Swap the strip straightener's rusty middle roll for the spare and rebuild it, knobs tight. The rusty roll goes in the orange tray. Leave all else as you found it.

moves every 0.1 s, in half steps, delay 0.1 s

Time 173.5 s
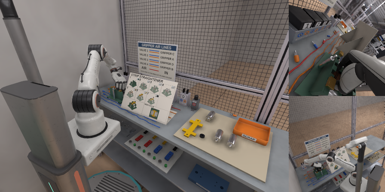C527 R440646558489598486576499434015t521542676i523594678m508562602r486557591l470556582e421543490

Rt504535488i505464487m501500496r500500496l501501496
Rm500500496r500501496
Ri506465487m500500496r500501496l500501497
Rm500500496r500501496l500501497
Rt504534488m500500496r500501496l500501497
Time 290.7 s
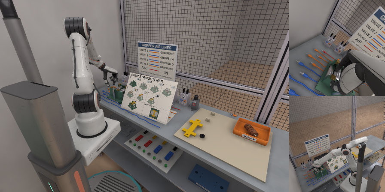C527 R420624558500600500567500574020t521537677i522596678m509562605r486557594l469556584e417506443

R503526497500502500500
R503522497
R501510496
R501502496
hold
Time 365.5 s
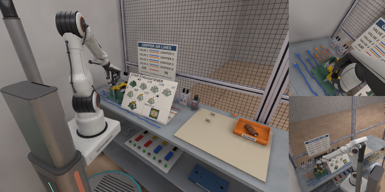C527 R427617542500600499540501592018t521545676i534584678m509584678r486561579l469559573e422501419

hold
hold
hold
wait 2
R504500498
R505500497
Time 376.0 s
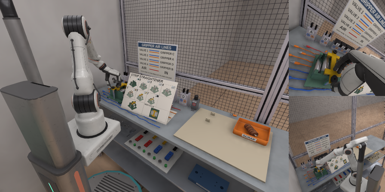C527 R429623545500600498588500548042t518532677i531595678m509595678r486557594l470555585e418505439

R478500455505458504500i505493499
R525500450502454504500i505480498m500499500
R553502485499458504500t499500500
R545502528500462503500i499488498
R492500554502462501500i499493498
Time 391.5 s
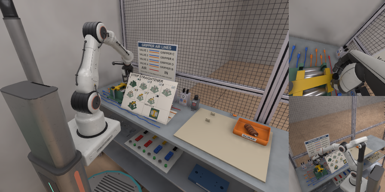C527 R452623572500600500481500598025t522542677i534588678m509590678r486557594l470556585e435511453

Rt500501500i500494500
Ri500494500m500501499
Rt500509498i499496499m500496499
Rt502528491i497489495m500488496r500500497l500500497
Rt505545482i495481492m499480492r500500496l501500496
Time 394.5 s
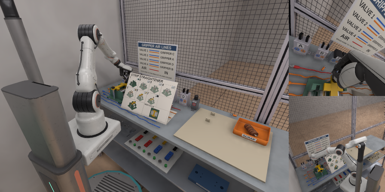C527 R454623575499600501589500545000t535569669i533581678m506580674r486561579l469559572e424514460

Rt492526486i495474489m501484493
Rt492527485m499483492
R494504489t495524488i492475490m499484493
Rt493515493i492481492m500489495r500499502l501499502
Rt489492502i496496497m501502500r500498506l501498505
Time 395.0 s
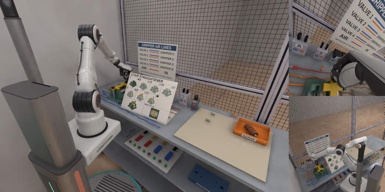C527 R454622574501600501589499545000t536569670i536582679m508581675r486561579l469559572e423514461

Rt485472506i499510499m501513502r500498508l501497510
Rt485468506i501513499m501514502r500497511l501498506
Rt484468506i501513501m500513502l500499503
Rt487475503i499507501m500506501r500498505l500500502
Rt496492501m500501500r500500502l501499503
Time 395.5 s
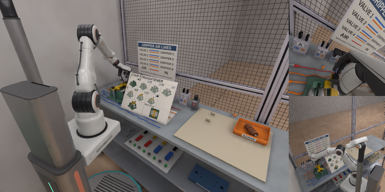C527 R452623573500600500590500545036t521538676i535595678m509597678r486557592l469556581e423514461

R500498497m500498500l501499503
R480498499500486500500t501501501l501500502
R459496499500472500500t502502500
R487496470500464500500t503502500l500500501
R532498438502462501500t502504500
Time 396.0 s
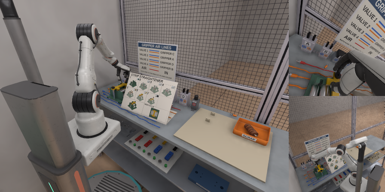C527 R448623573501600500582500557045t519533677i533596678m509603680r486557594l470556584e422513459

R557498462500462503500m500491498
R558500513499464502500t501502500i498492499
R509500553502464501500i499494499m500499500
R453498557502464501500i500499500m500501500
R434496512501464498500
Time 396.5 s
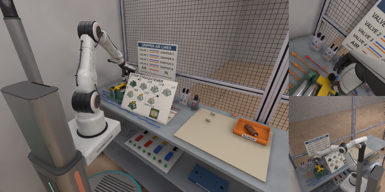C527 R455623574500600499557501582039t518534677i533595678m509595678r486557594l469555584e428510453

R449496461503464500500t504506499
R490496444503470503500
R531498461502476504500t500501500
R550504472499482504500t500499500m499491497
R555502476499484502500m498488496
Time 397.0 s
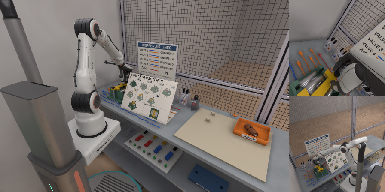C527 R451623569500600500530500595041t522538677i534597679m510604680r486557594l469555584e428507447

R544500501499480502500m499490497
R528500538499474502500i497489498m500498500
R492500549500468500500i498491497m500502501
R441498528500466500500i500498499
R432496499502466501500i501501500m500502501
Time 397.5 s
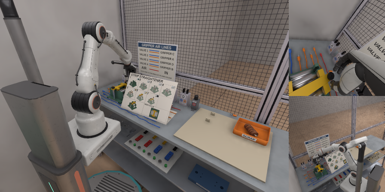C527 R456623575501600499505501600036t521536677i533593677m509594677r486557594l469555584e434511453

R476498482502466504500t506502500i501503501
R522500477500470503500t503504500
R524500484500484503500t500501500
hold
hold
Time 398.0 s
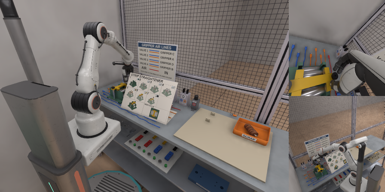C527 R453623572501600500481500598036t522538676i534595678m509596678r486557594l469555584e435511454

hold
Rt500502500i500497500m500496500
Rt500504500i500495500m500495500
Rm500495500
Rt500505500i500495500m500494500
Rt500504500i500495500m500495500
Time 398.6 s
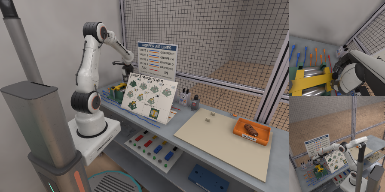C527 R453623572500600499481501598030t521540677i534591678m509591678r486557594l469555584e435511454

Rt500504500i500495500m500494500
Rt500504500i500498500m500499499
R501500496t500502500m500498499
Rt502520494i498491497m500490495r500500498l501501498
Rt504536486i497481493m499481492r500500496l501501496
Rt505546479i496476490m499476488r500500496
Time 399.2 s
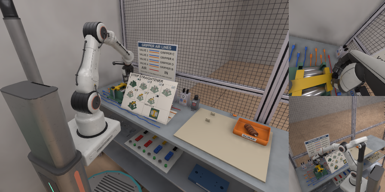C527 R453623572500600499481501598020t521545676i534587678m509587678r486557593l470556583e435511454

Rr500500496l501501496
Rt506545480i495476491m499476489r500500496l501501497
Rr500501496l501501497
Rr500501496l500501497
R500500497500502500500
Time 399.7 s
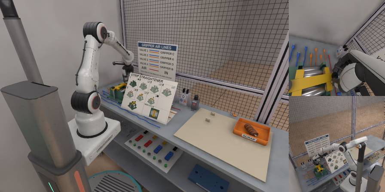C527 R453623572500600500481500598019t521546676i534587678m510586678r486557586l470557578e435511454

R500500497500514500500i496475490m497476488r500501496l500501497
R500500497500528500500
R500500497500534500500r499501496l500501497
R501500496500534500500
R501500496501534498500t510545479i496478491r499502498l500501498
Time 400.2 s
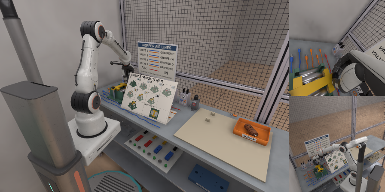C527 R453623572499600500501500600018t517546676i534585677m508587678r486559581l469559573e433510452

R503500497500532497500
R503498497498532499500t513545479m499473487r500502499
R503498497500532500500
R501498498501530498500t514543480i494478491
R501498498498530499500t513539484i494481493m500476489
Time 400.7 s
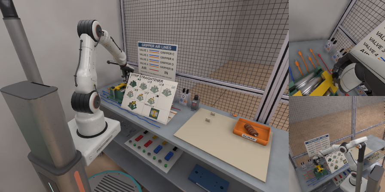C527 R452623572499600500531500595015t517549675i536584677m508587678r486561580l469560572e430509450

R503498497498534499500t514543481i494479491m500474487
R505498497498542499500m500473486
R507498495498548499500t515543481m499471486
R505498497497552497500t517542481i494481492
R504498495497564497500
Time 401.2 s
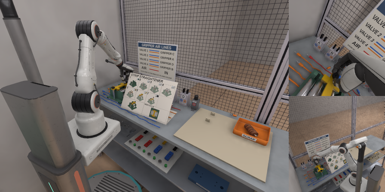C527 R452623572499600501562500578015t514549675i535582677m511589679r486561580l469560572e427509452

R505498494498576499500t520543480m496470485
R505498491498558499500
R506498490496526499500t523544480m497468483
hold
Rt526544480m503468483
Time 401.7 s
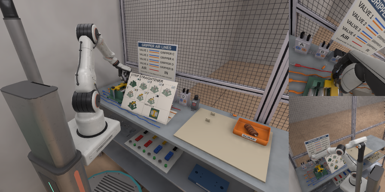C527 R452623573501600501588499547015t511549675i534581677m504590680r486561580l469560572e423513459

Rt521538485i496484494m503472486
Rt510516496i498494498m502489496
R508498494499506502500t497499500i499498499m502509504
Rt494498499i497496498m499510503
Rt494499499i499496498m499511503
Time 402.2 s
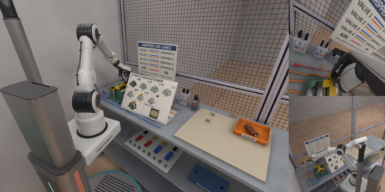C527 R453623572500600501589500545018t515547676i536587678m504585678r486561580l469560572e423513459

Rt498499499i499498499m500507501
R500498494t500496500i499501499m500506500r500500501l500500501
Rt505490501i499508500m502507499r500496504l500499502
Rt507492502i499510500m504503499r500497509l501497507
Rt508495501i498510500m504500498r500498507l502495507
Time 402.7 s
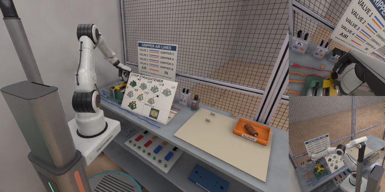C527 R453623572500600500590500545033t514540675i534591677m505598679r486558582l469559574e423513459

Rt505499501i499504500m503498499r500500504l501498507
Rt504500500i500500501r500500503l500500504
Rt503500501r500500503l500501504
Rt503500500i500498500
Rt503500501r500500503
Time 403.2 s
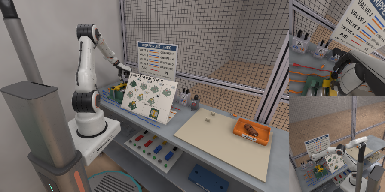C527 R453623572500600500589500545037t520537677i534596678m509596678r486557591l469556583e423513460

R500498497t503498500i500501500m500501500r500500503l501499501
R500480494t503492500i500507500m500506500
R496454489t502484500i500513500m500512500
R489436470t499483500i500516500m500516500
R479434448t498485500i500515500m500515500
R477438432t498492500
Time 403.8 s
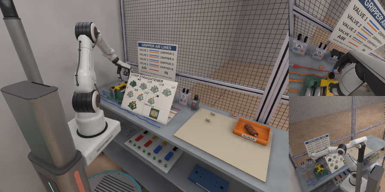C527 R451615569500600500589500545062t523524677i534608678m509608678r486557593l470555584e423510454

R479442426
R486450424
R493458423
R498468432
R499476446
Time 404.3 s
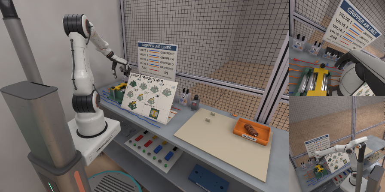C527 R447601550500600501589499545080t521516677i534617678m509617678r486557593l470555584e422503432

R499488470
hold
hold
R501500498
hold
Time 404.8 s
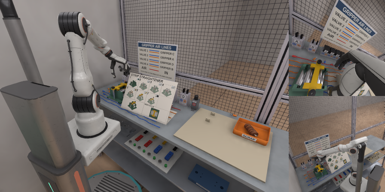C527 R446598542500600500589500545080t521516677i534617678m509617678r486557593l470555584e422502425

hold
hold
hold
hold
hold
